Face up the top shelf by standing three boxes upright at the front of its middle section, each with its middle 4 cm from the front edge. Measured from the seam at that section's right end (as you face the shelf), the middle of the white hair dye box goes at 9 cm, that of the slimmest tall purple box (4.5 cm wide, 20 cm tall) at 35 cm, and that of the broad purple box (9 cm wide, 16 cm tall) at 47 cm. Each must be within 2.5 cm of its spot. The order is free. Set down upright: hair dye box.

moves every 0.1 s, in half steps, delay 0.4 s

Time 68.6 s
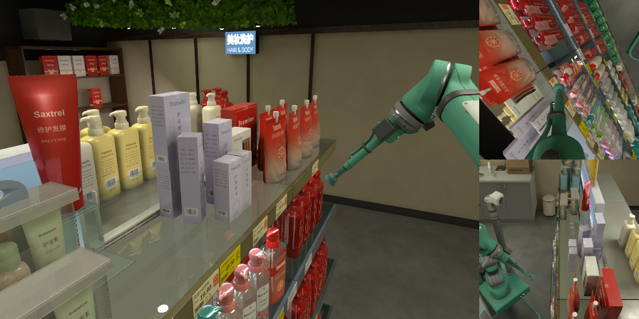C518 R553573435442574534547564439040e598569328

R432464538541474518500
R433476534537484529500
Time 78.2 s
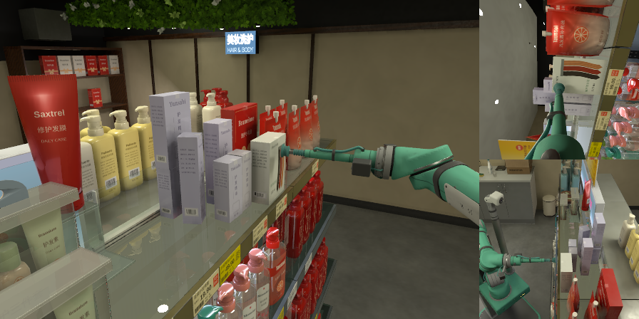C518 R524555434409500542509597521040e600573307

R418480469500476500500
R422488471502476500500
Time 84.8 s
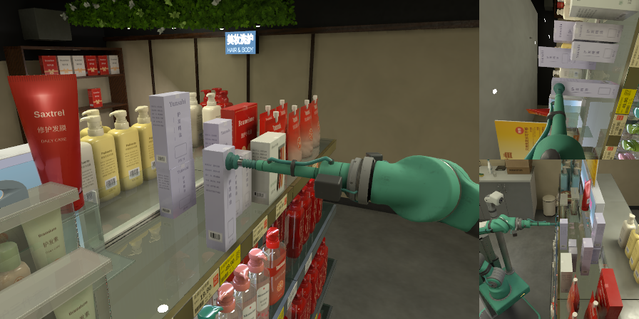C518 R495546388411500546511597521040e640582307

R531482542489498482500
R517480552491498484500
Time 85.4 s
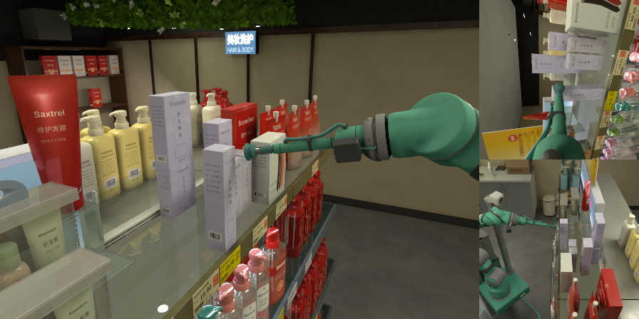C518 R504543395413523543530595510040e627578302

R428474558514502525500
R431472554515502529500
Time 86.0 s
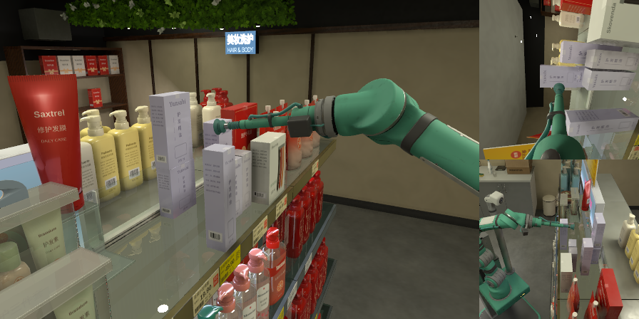C518 R487535414411513544522597515040e612571317

R500498500
hold
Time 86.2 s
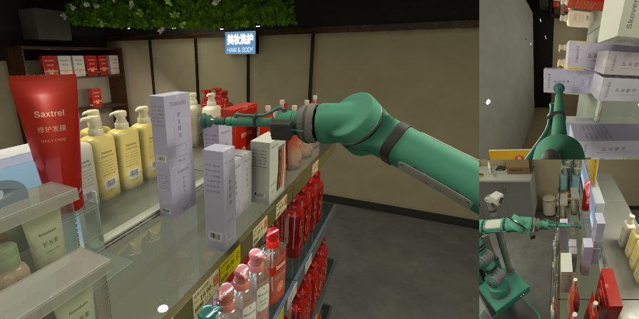C518 R481534419411504545513597518040e609570320

hold
hold
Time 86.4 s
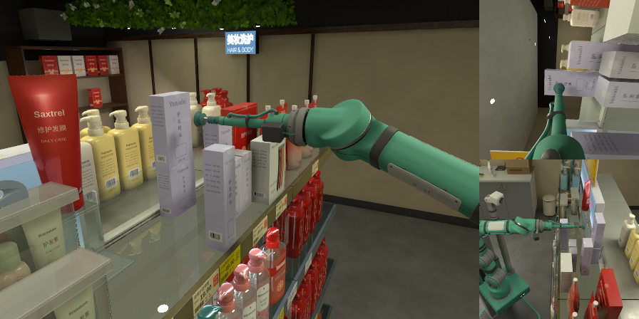C518 R478533421411500545511597520040e607570322

R502498500
R504496501
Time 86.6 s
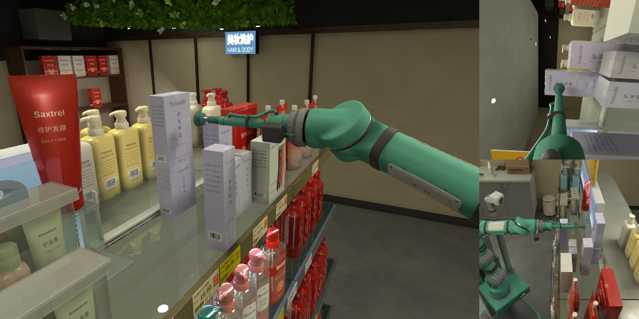C518 R478533421411500545510597520040e607570322

hold
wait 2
R482496507500500500460
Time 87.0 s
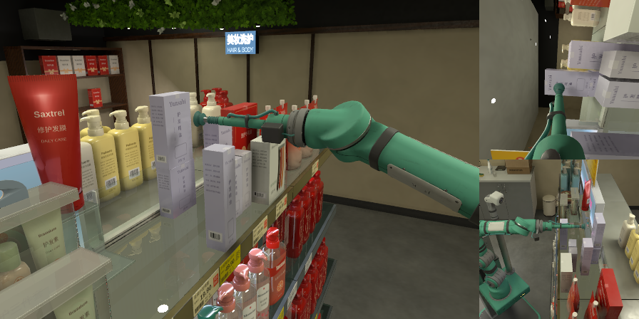C518 R478533421411500545510597520040e607570322

R463496515500502500500
R458498521
R466496516
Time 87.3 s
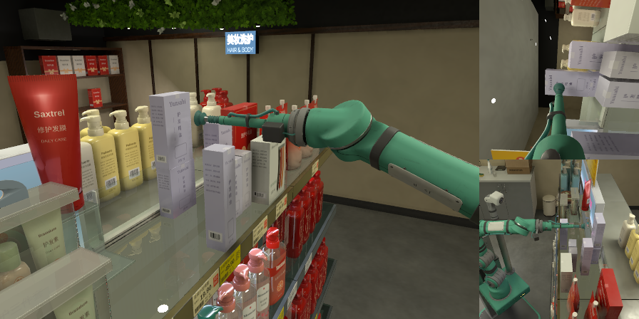C518 R478533421411500545510597520040e608570322

R477498514
R482498509
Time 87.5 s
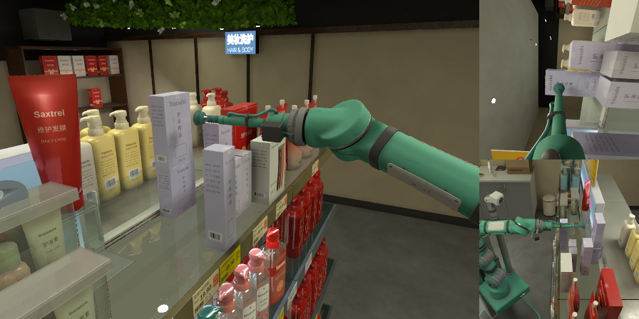C518 R477533421411500545510597520040e607570323

R491496504
R500494500
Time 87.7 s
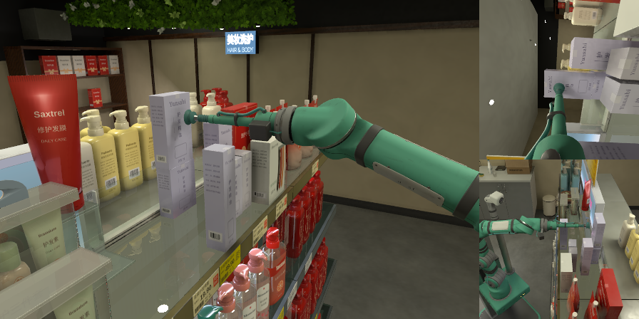C518 R471533424411500546511597520000e602569328

R504484499
R502482502
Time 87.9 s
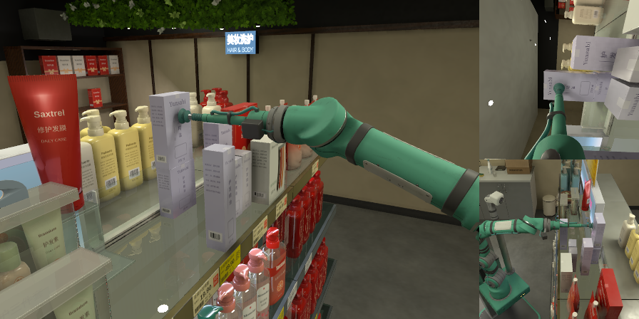C518 R469533425411500546511597520000e601569329

R499486504
hold
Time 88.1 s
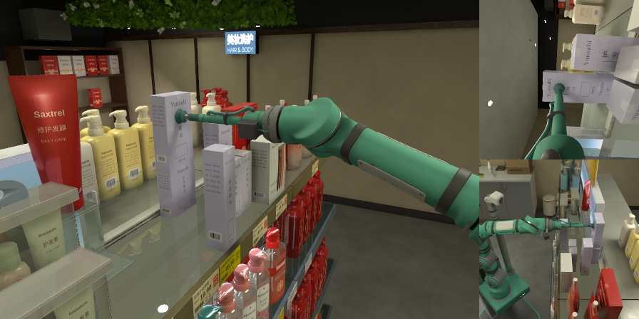C518 R468533426411500546511597520000e600569330

hold
hold
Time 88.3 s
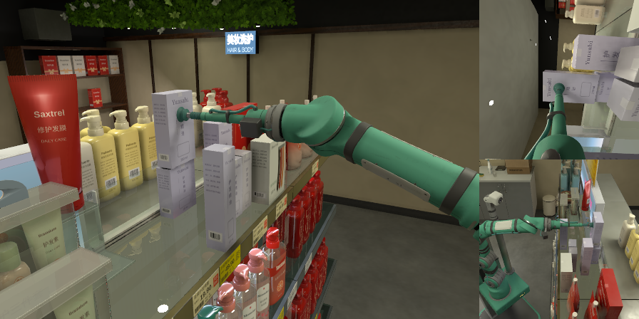C518 R469531425411500546510597520000e600569330

hold
R496500501
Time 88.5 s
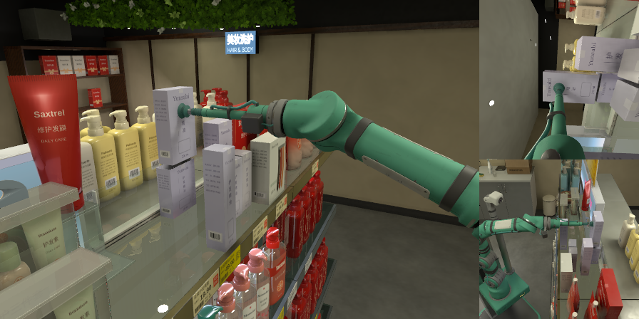C518 R469530425411500546510597520000e600569330

R492500501
R489500502
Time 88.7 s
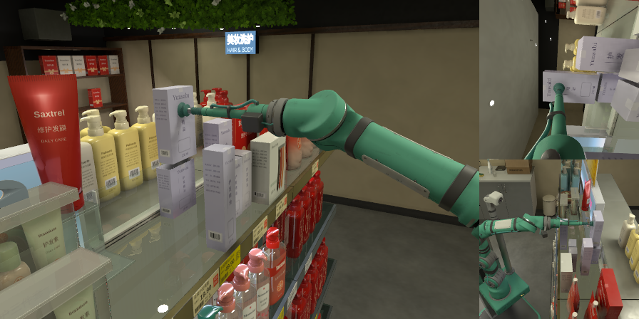C518 R469529425411500546510597520000e600569330

hold
hold
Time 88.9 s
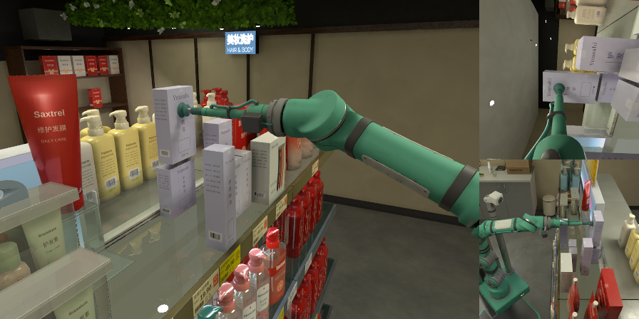C518 R469529425411500546510597520000e600569330

hold
R499496482
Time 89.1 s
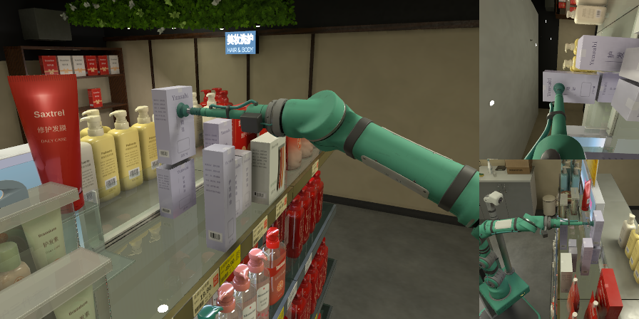C518 R469530425411500546510597520000e600569330

R499492459
R500490443
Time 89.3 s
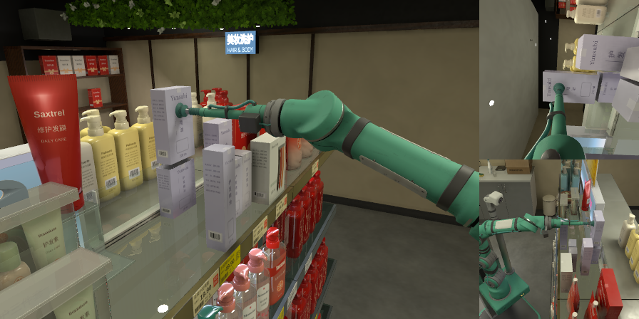C518 R468530425411500546510597520000e599569331

R498496436
R496498436500502500500
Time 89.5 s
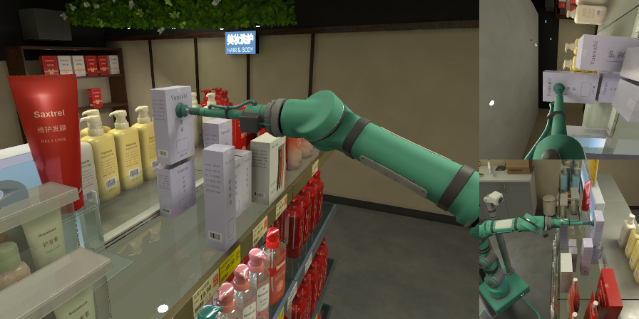C518 R468530425411500546510597520000e599569331

R496500442
R495500450500502500500
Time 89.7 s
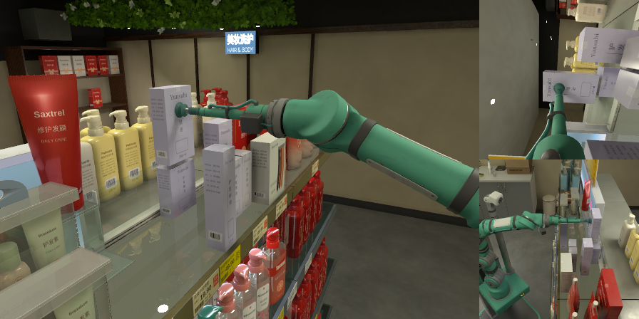C518 R469528419411500546510597520000e602569329

R495502452
R495502452
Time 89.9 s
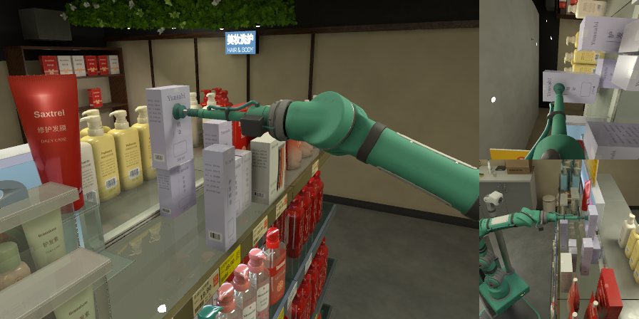C518 R469528412412500547510597520000e605570326

R497508451500502498500
R500516447
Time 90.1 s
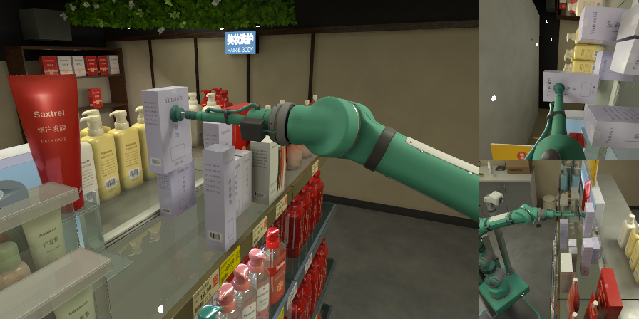C518 R469528405412500548510597520000e609570325

R500520443
R504528444
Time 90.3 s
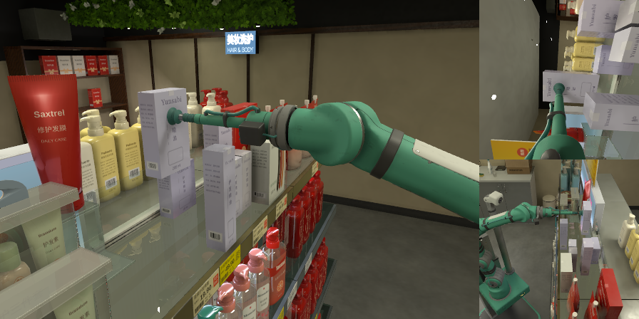C518 R469529400412499548510597520000e612570325

R509546441500498500500
R516560438500496500500
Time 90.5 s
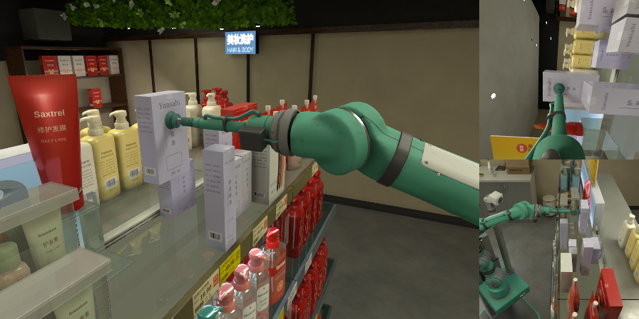C518 R469530394413500549511597520000e615571325

R520572437
R522578437498496500500
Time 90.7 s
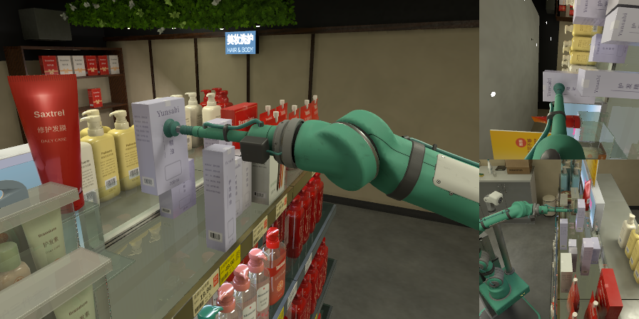C518 R470532387413500549511597520000e619572325

R524576439498496500500
R522568447500496498500
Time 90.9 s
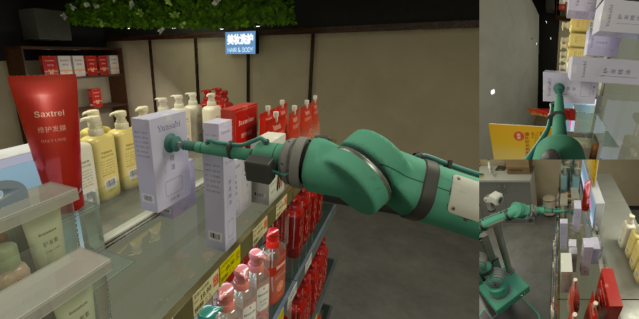C518 R472538380413499549511597520000e624573326

R513552462500496498500
R504538478
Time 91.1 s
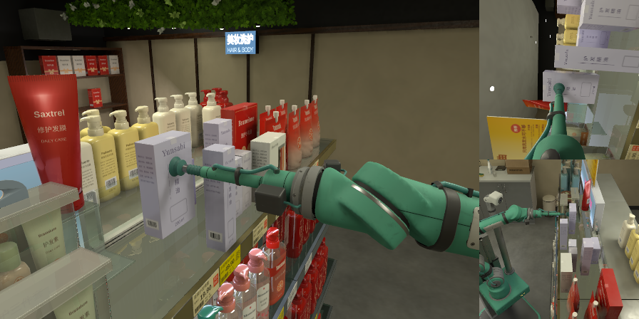C518 R475549371412499548510597520000e634576330

R499522494
R498512500500500500530
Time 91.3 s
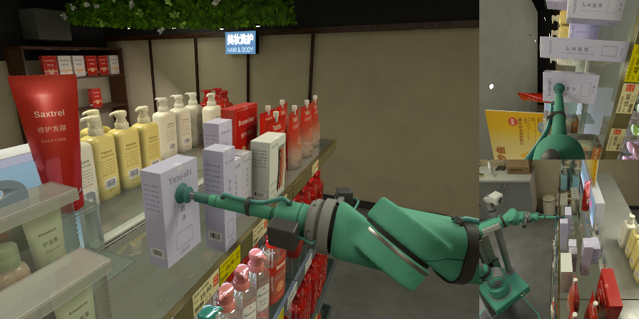C518 R478555366412499547510597520000e637578332

hold
R498502500
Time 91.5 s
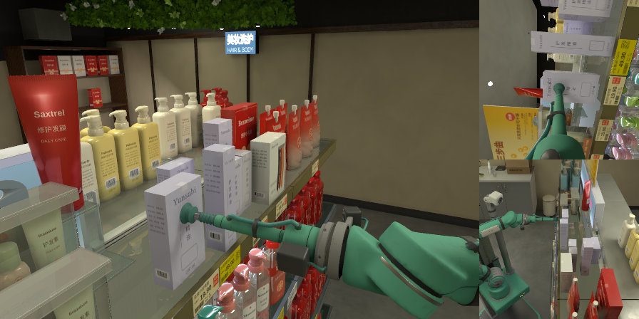C518 R479560362411500546510597521000e640579335

hold
hold
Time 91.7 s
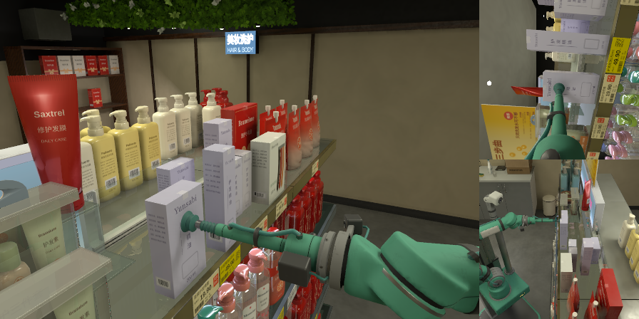C518 R479562362411500545510597521000e641580336

R502498500
hold
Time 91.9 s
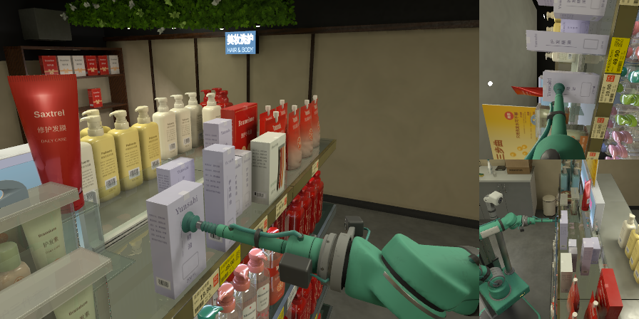C518 R480562362411499546510597521040e641580336

hold
hold
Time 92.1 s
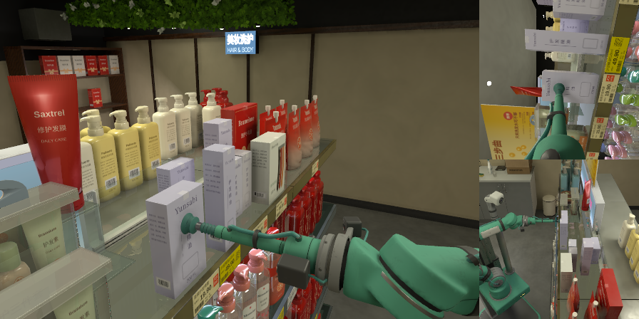C518 R479563362411500546510597521040e641580336

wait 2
R504498503
hold
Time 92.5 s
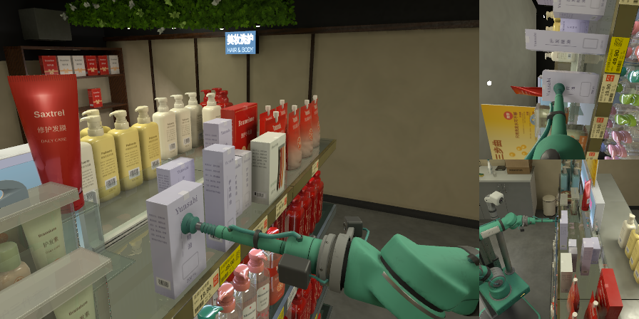C518 R479563362411500546510597521040e641580336

hold
R502498500
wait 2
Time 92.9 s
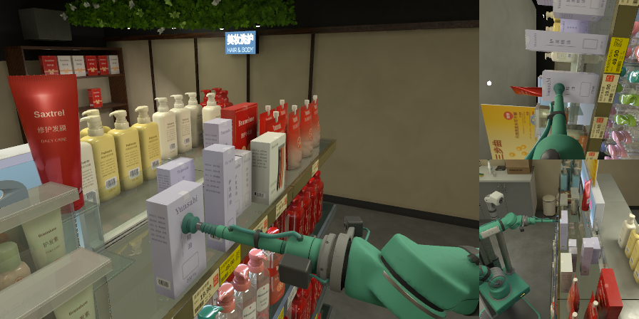C518 R480563362411500546510597521040e642580336

R508498501497500493500
R514498499494498489500
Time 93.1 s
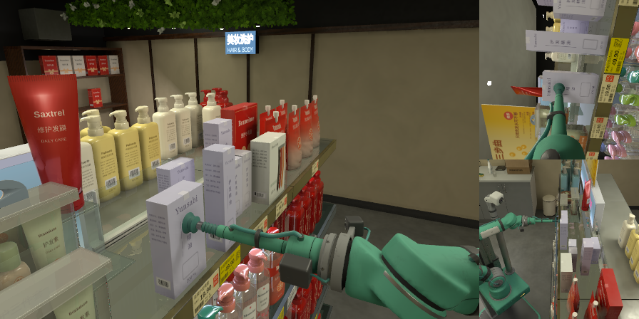C518 R480563362411500546510597521040e642580336

R521498496491496484500
R527498495490496480500
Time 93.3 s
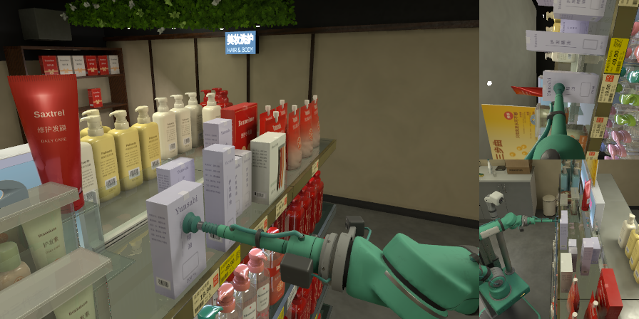C518 R480562362411500546510597521040e642580336

R529496495490494478500
R529494495490492476500
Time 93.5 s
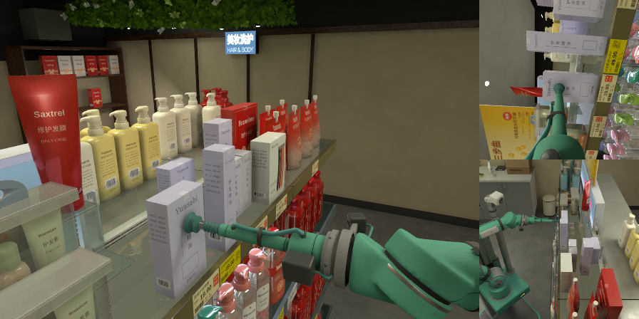C518 R481562362411503545513597519040e642581336

R532492494489492473500
R534490492487492471500
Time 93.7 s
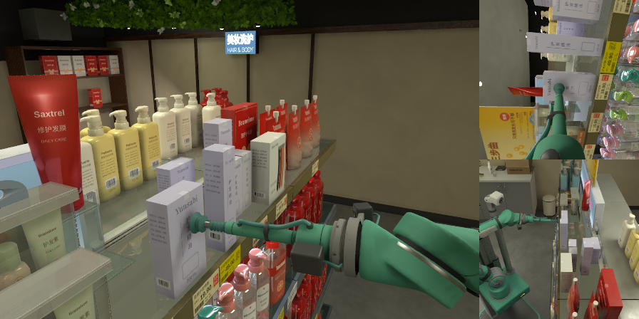C518 R484562361411510544519597516040e644581336

R534492492487492469500
R536492494487492469500
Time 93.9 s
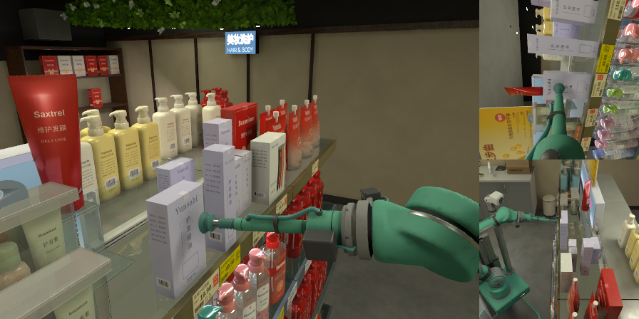C518 R487562361411519541527595513040e645581335

R536492494487494469500
R536490494490496468500
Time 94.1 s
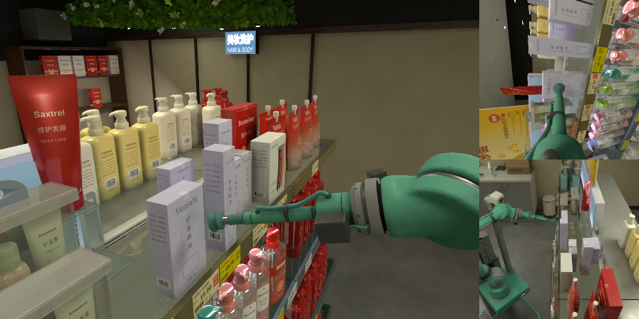C518 R491561360412530537536593510040e644581333

R533492496490498468500
R531494496489498470500
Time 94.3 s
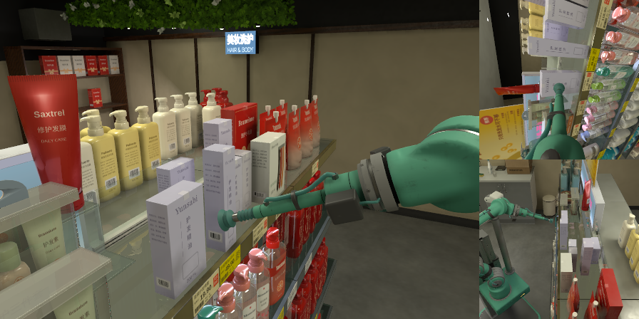C518 R494560359415542533546588507040e642579331

R529496497489498472500
R523496498492498478500
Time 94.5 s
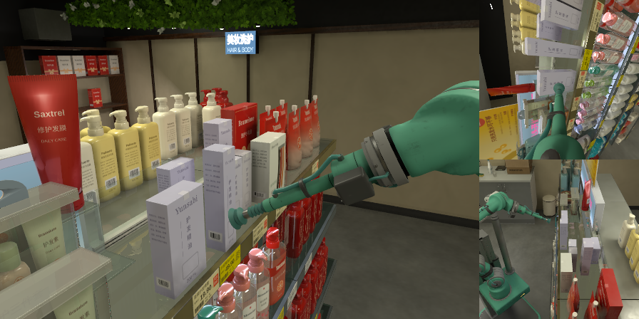C518 R498559358420553529556583504040e637577328

R516498499495500485500
R510498500498500491500
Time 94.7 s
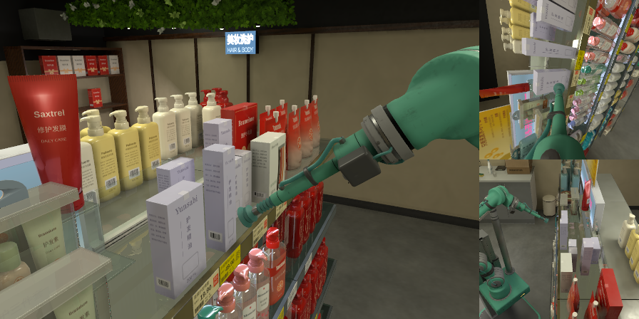C518 R503558357428565525567574501040e627574328

hold
hold
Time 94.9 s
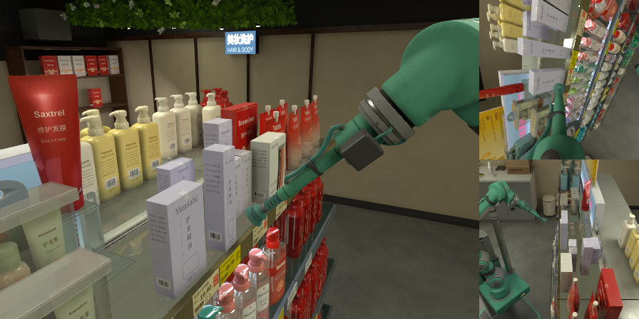C518 R505558357433571523572569499040e624573327

hold
hold
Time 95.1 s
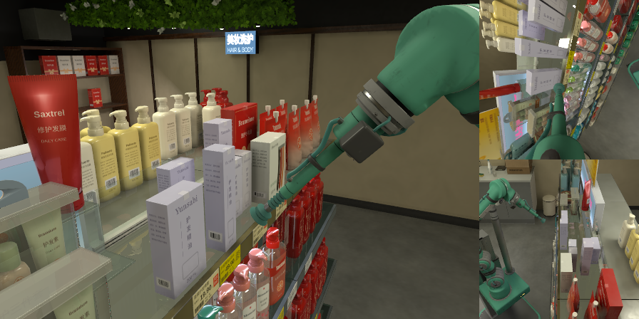C518 R506557356436574521576565498040e620572328

hold
hold
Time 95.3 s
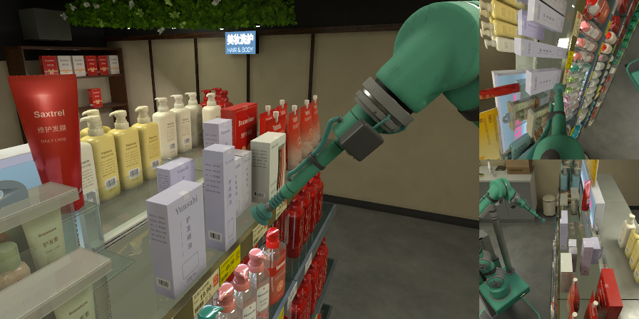C518 R506557357437574521576565499040e619571328

hold
hold
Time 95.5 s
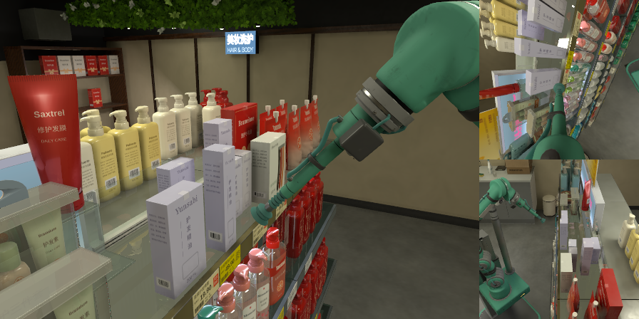C518 R506557356437574521576565499040e619571328

hold
hold
